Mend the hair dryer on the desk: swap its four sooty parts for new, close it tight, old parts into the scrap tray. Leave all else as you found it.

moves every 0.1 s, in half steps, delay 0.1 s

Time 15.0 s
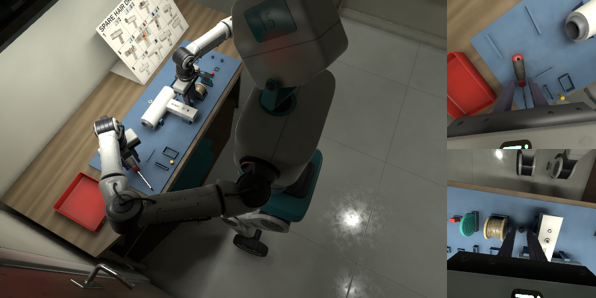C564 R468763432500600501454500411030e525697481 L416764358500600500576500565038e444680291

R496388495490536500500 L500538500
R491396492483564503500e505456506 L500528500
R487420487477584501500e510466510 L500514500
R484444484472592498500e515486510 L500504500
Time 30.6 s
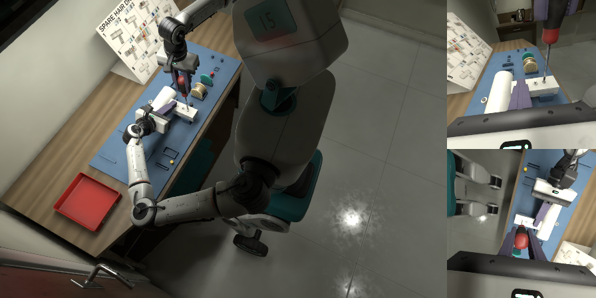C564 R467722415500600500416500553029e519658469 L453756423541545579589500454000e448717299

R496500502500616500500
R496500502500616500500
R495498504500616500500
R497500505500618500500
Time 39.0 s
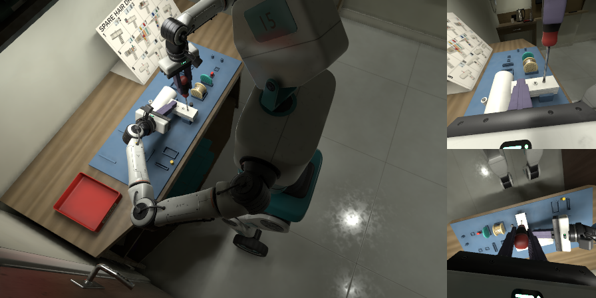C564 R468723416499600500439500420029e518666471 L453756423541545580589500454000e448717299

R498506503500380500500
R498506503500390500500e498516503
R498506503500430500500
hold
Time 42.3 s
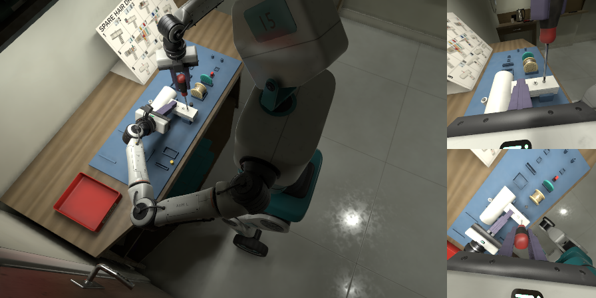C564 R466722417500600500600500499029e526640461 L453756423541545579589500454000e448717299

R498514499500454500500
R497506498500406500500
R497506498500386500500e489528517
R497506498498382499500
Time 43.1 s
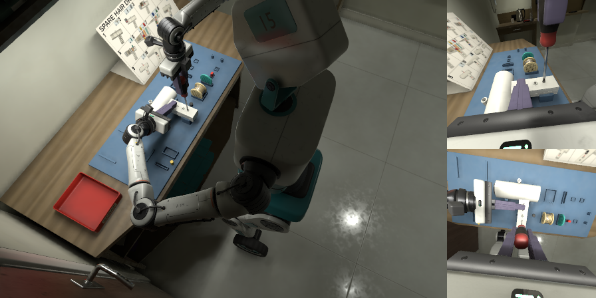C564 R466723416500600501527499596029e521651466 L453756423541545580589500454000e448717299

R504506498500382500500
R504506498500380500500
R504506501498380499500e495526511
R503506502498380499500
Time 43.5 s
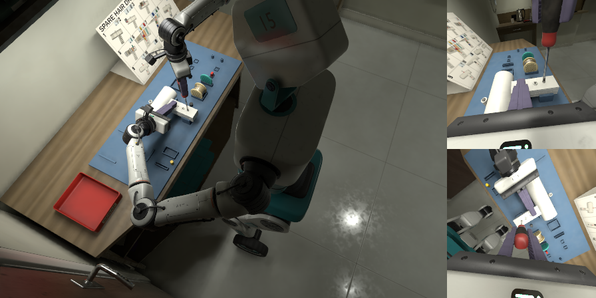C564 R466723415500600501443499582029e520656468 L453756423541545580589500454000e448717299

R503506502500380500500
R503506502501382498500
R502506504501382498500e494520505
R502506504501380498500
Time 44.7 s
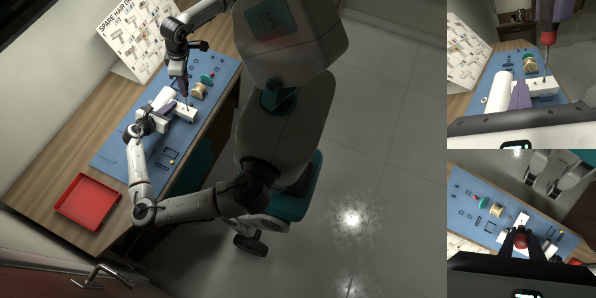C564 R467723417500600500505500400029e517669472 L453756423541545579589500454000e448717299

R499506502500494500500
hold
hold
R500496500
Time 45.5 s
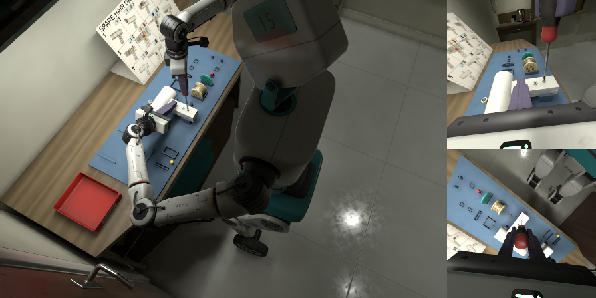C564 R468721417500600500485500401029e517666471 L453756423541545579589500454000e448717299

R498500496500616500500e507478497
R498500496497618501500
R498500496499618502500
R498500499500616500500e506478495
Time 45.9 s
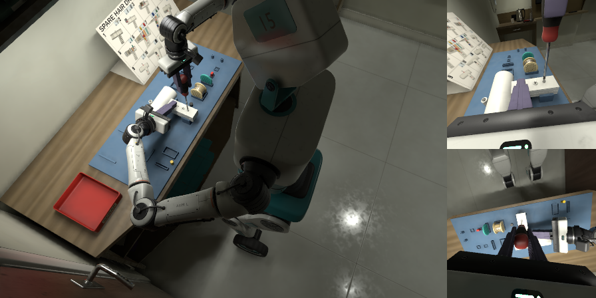C564 R467721416500600500414500448029e518662470 L453756423541545579589500454000e448717299

R497500498498616499500
R496500499498618499500
R496500499500618500500e506474492
R496498499500616500500
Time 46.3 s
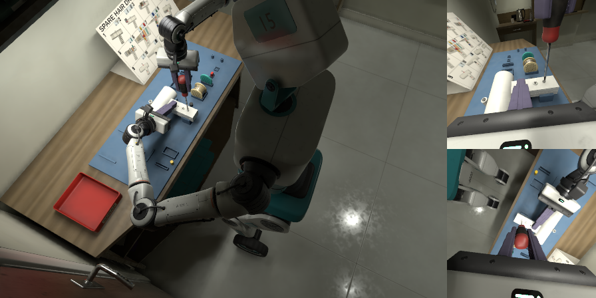C564 R467722415501600500406501534029e519657469 L453756423541545579589500454000e448717299

R497500501500616500500
R496500502500618500500
R496500502500618500500e510472490
R497500505500616500500
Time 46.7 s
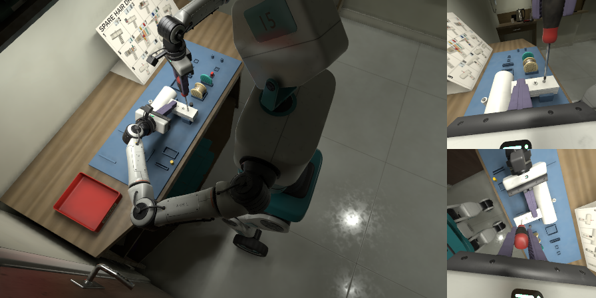C564 R466721415500600500467500594029e521652467 L453756423541545579589500454000e448717299

R498500503500616500500
R499500504500618500500
R499500504500618500500e513468485
R501498503500616500500
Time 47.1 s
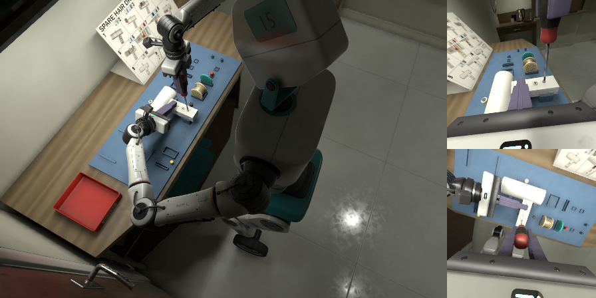C564 R466722416500600500552500585029e523646464 L453756423541545579589500454000e448717299

R502498504500616500500
R502500504500616500500
R502502504501608498500
R502508501501568498500
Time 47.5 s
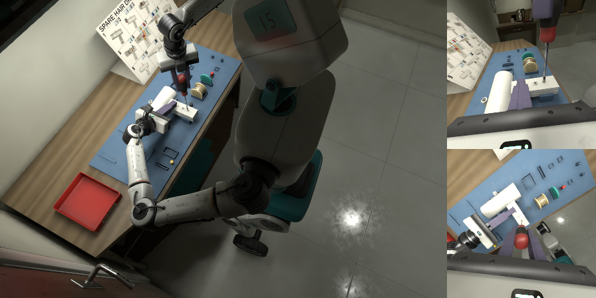C564 R466722417500600500599500515029e526640461 L453756423541545579589500454000e448717299

R500516500500516500500
R498512499500454500500e494512508
R498506499500408500500e490524515
R497506498500386500500
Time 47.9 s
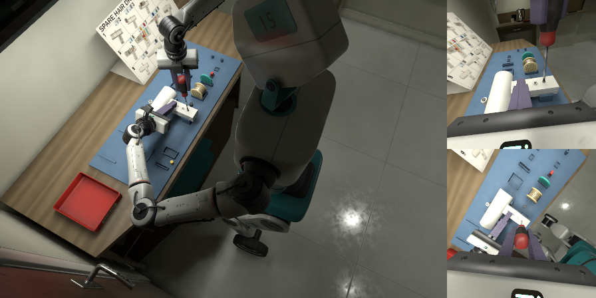C564 R466723417500600500598500520029e525642462 L453756423541545579589500454000e448717299

R498506499498380499500
R498506499498380499500e489530517
R499506497500382500500
R501506496500382500500
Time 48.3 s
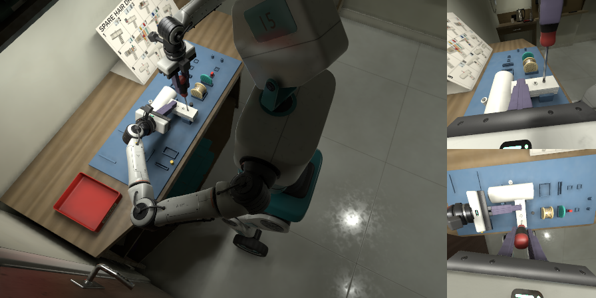C564 R466723416500600500548500588029e522648465 L453756423541545579589500454000e448717299

R501506498500380500500
R503506499498380499500
R503506499498380499500e494526513
R503506499500380500500
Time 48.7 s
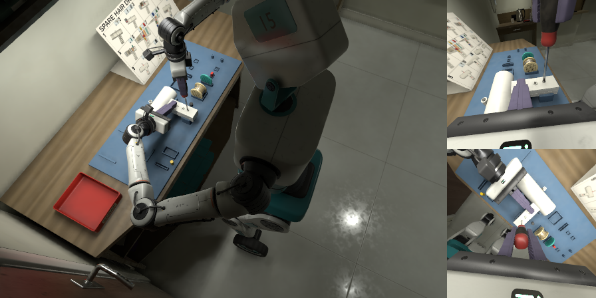C564 R466723416500600500462500593029e520654468 L453756423541545579589500454000e448717299

R504506501501380498500
R503506502501382498500
R503506502500382500500e496524509
R502506504500380500500
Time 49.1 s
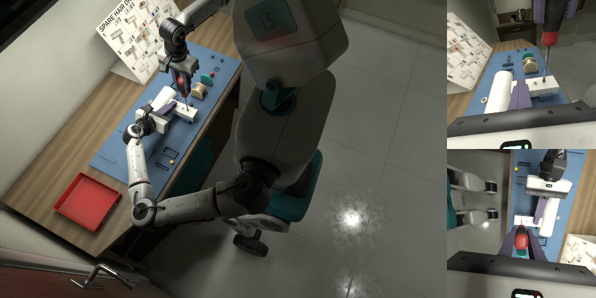C564 R467723415500600500404500529029e519659470 L453756423541545580589500454000e448717299

R502506504501380498500
R501506503501382498500e496522507
R499506504500382500500
R499506504500380500500
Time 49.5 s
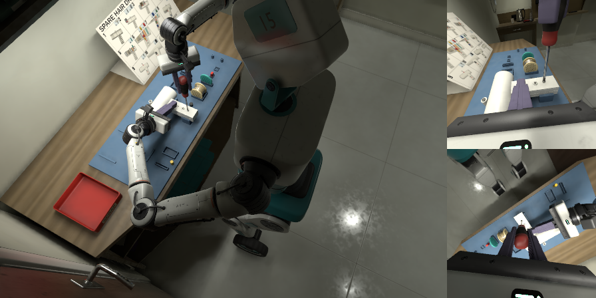C564 R467723416500600500417500445029e518663471 L453756423541545580589500454000e448717299

R499506504500380500500e497520505
R499506504500380500500
R498506503500388500500
R498506503500430500500
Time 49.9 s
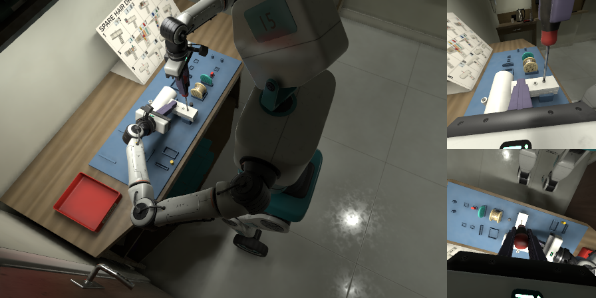C564 R468723416500600500490500400029e517667471 L453756423541545580589500454000e448717299

hold
hold
R500506500500498500500
hold
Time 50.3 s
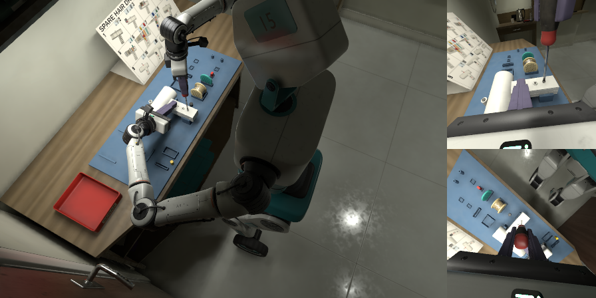C564 R467723417500600500510500401029e517668471 L453756423541545579589500454000e448717299

R499496502
R501488503500506500500
R500488500500548500500
R502496497500594500500e507478497
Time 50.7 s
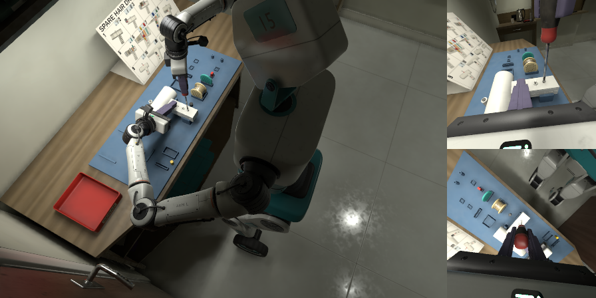C564 R468721417500600500495500400029e517667471 L453756423541545579589500454000e448717299

R501500496500614500500
R499498497499616502500
R498500499497616501500
R497500498497616501500e506476495
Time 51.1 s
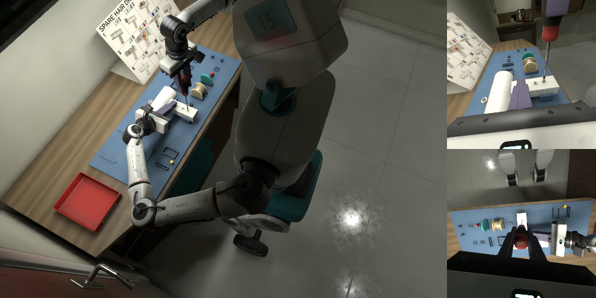C564 R468721416500600500421500439029e518663471 L453756423541545579589500454000e448717299

R497500498498618499500
R497500498500618500500
R497500498500616500500
R496500499500616500500e507474490
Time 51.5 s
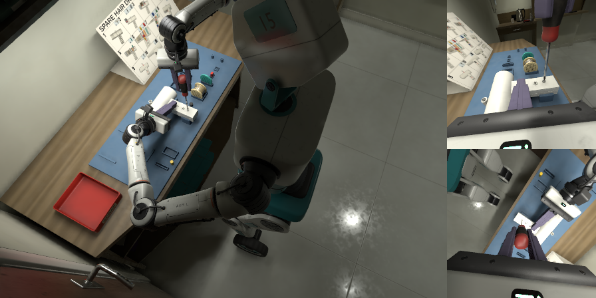C564 R467721415500600500403500523029e519658469 L453756423541545579589500454000e448717299

R497500501500616500500
R496498499500618500500
R496500502500618500500
R495500504500616500500e510472490
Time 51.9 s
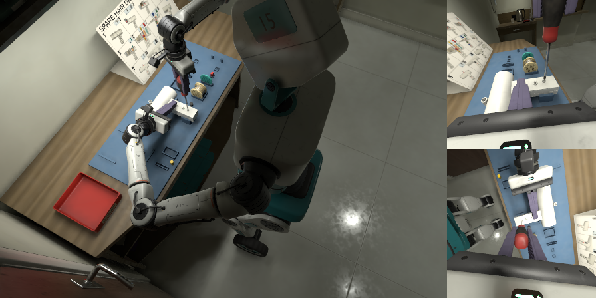C564 R466721416500600500456500590029e521653467 L453756423541545579589500454000e448717299

R498500503500616500500
R498498503500618500500
R499500504500616500500
R501500503500616500500e512470486
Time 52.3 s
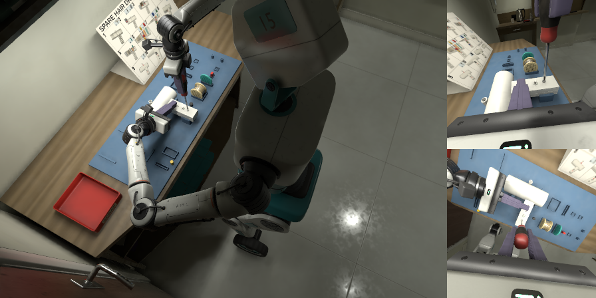C564 R466721416500600500542500591029e523647465 L453756423541545579589500454000e448717299

R501500503500616500500
R501500503500618500500
R502500504500618500500
R502500504500608500500e513468477
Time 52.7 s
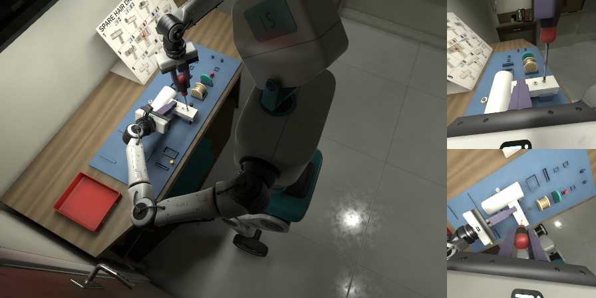C564 R466721417500600500597500525029e526640461 L453756423541545579589500454000e448717299

R502508501500568500500
R500516500500516500500
R498512499500454500500
R497506498500406500500
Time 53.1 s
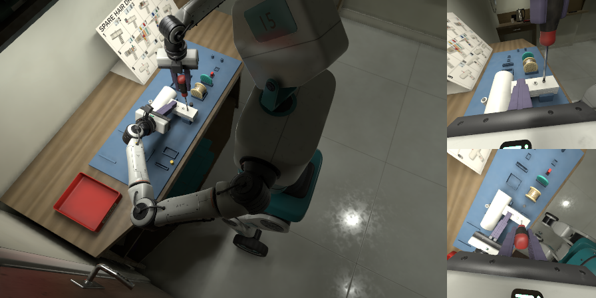C564 R466723417500600500600500510029e526639460 L453756423541545579589500454000e448717299

R497506498500386500500
R498506499500382500500
R498506499498380499500e490530518
R498506499498380499500
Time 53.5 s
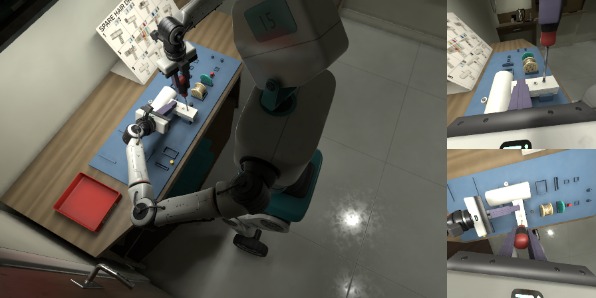C564 R466723416500600500557500582029e523646464 L453756423541545580589500454000e448717299

R501506498500380500500
R501506498500380500500
R503506499500382500500
R503506499498382499500e494526513
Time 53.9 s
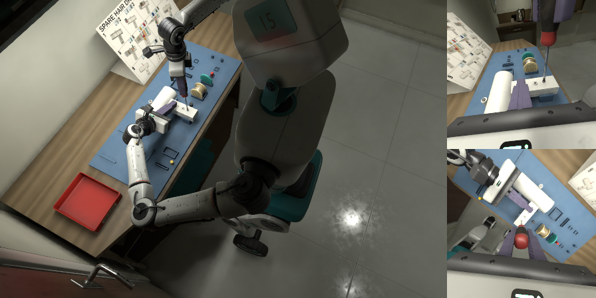C564 R466723416500600501473499596029e521652467 L453756423541545580589500454000e448717299

R502506501498380499500
R503506499500380500500
R503506502500380500500
R503506502500380500500e494524508
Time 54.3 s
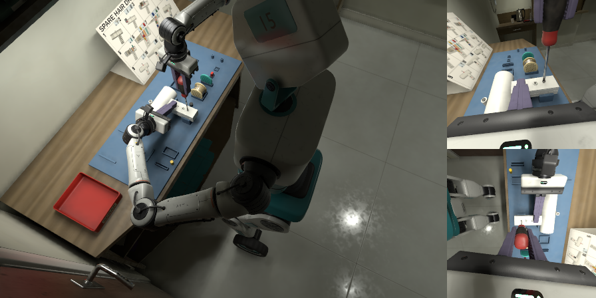C564 R467723415499600500408499539029e520657469 L453756423541545579589500454000e448717299

R503506502501382498500
R501506503501382498500
R502506504501380498500e494526508
R501506506500380500500
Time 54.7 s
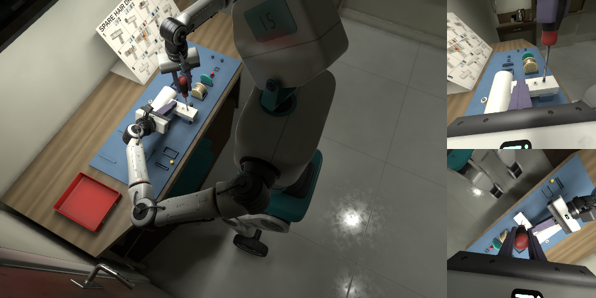C564 R467723416500600500411500454029e518662470 L453756423541545579589500454000e448717299

R499506504500380500500e497522508
R499506504501382498500
R498506503500382500500
R498506503500388500500e497520505
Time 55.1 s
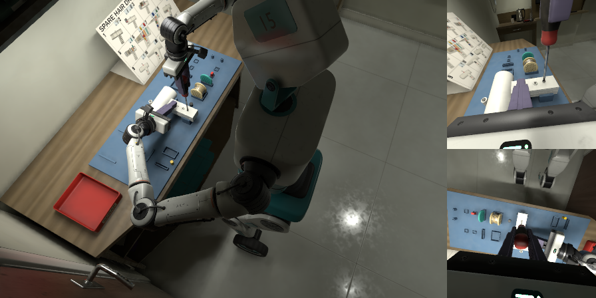C564 R467723416500600500479500402029e517666471 L453756423541545579589500454000e448717299

R498506503500430500500
R499506502500474500500
hold
hold
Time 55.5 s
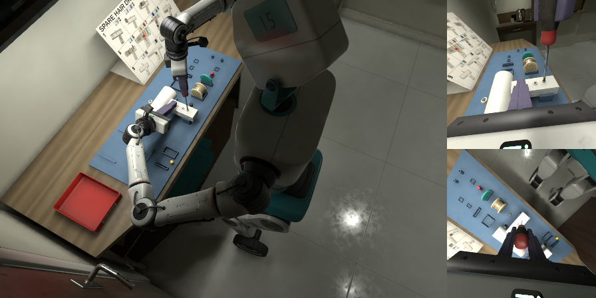C564 R467723417500600500510500401029e517667472 L453756423541545579589500454000e448717299

R499496502
R500484500500506500500
R498470499500538500500
R498464499500576500500
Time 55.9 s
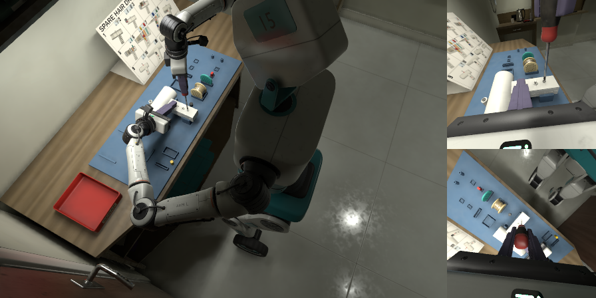C564 R467720416500600500498500400029e517665471 L453756423541545579589500454000e448717299

R497464501500600500500e508462491
R492468504500610500500e511462491
R484480513498614499500e508470491
R477492520498614499500
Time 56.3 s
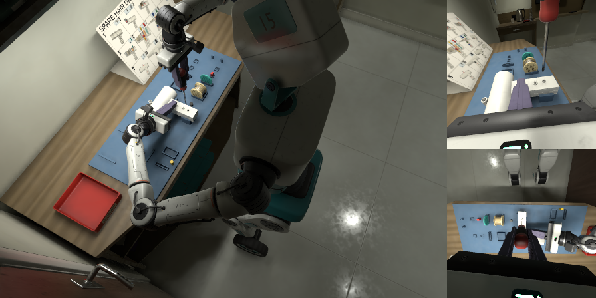C564 R466713418500600500427500432029e519658469 L453756423541545579589500454000e448717299

R473496523500614500500
R472498520502614501500
R472498520501614503500
R473496523499614502500e504480491
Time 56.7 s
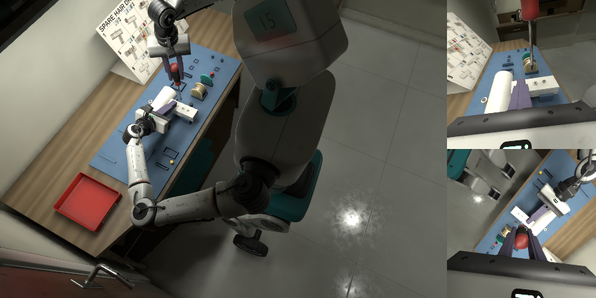C564 R460713422500600500401500512029e519655467 L453756423541545579589500454000e448717299

R473496523500614500500
R472498520500614500500
R467500516500614500500
R459498514500614500500
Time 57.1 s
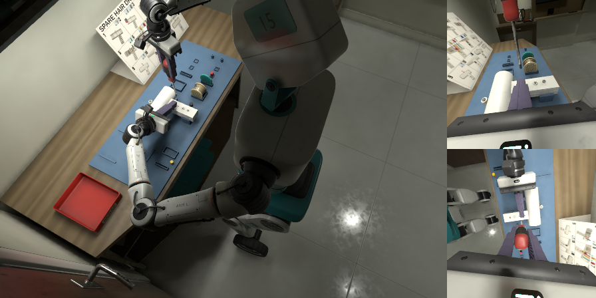C564 R453712427501600500445501583029e518652464 L453756423541545579589500454000e448717299

R451500508502614501500e477486463
R445500503502614501500e472488456
R443500505502614501500e468496454
R443502505499614502500e465502452
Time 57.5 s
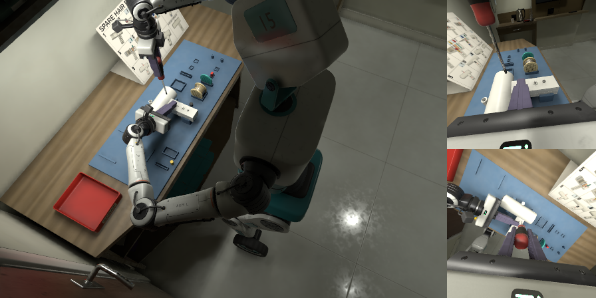C564 R442712428501600500528500596029e511650454 L453756423541545579589500454000e448717299

R445502503499614502500
R445502503502614501500
R447504503502614501500
R454510503500614500500
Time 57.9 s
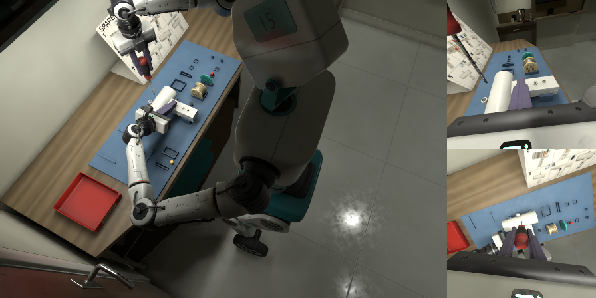C564 R430713429500600499591500541029e503653443 L453756423541545579589500454000e448717299

R471522504500614500500
R489536502500612500500
R499536502502598501500
R503530502500578500500
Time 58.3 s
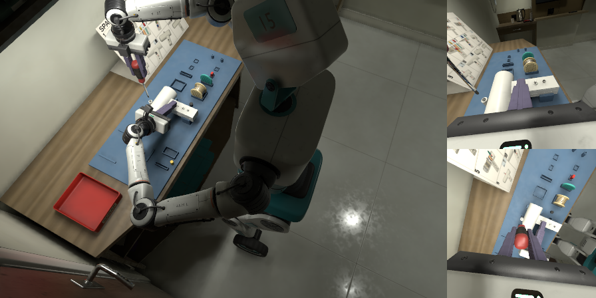C564 R426719429500600500592500461029e501656440 L453756423541545579589500454000e448717299

R502516501500546500500
hold
hold
hold
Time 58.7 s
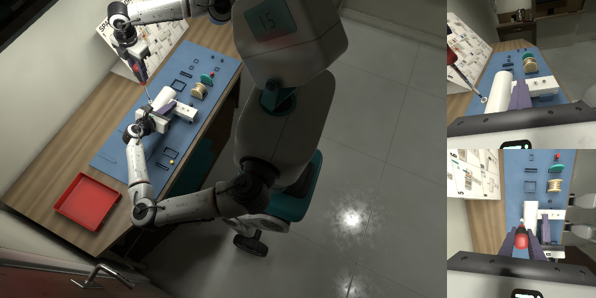C564 R427721429500600500583500444029e501656441 L453756423541545580589500454000e448717299

hold
R500504500498500499500
R500506500
R500506500
R500506500
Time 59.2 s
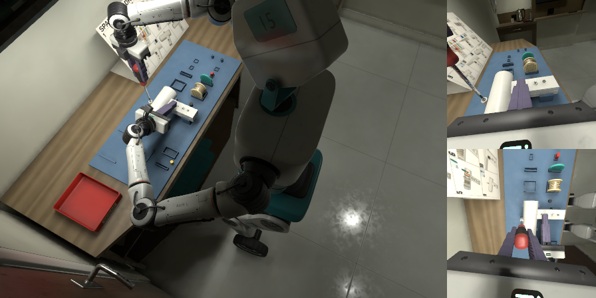C564 R427722429500600499583500444029e501657441 L453756423541545580589500454000e448717299

R500512500
R500516500500492500500
R497510501500452500500
R497506501500408500500
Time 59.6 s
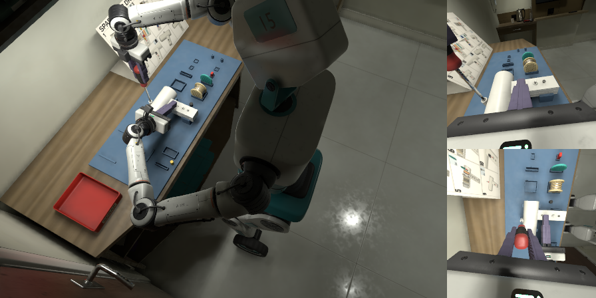C564 R427724429500600500590500457029e501658441 L453756423541545579589500454000e448717299

R497506498500388500500e497506501
R497506498500382500500
R497506498500382500500
R498506499500382500500
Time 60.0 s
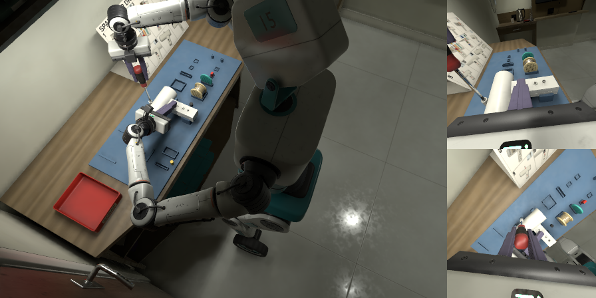C564 R426724429500600500592500540029e500660441 L453756423541545579589500454000e448717299

R498506499500382500500
R498506499500390500500
R498506499500432500500
R500506500500476500500
